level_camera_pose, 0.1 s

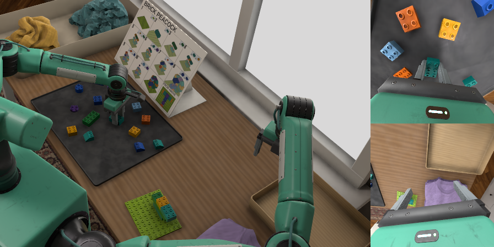R 352 947 766, 0 100 0, 81 0 -58, 110. L -137 1204 1137, 0 100 0, -47 0 -88, 31. Camera 1225, 7 73 68, 100 -10 0
R588737441500600500581500442110 L466801534500600500453500412031

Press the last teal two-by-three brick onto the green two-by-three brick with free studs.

L466801534500600500453500412002
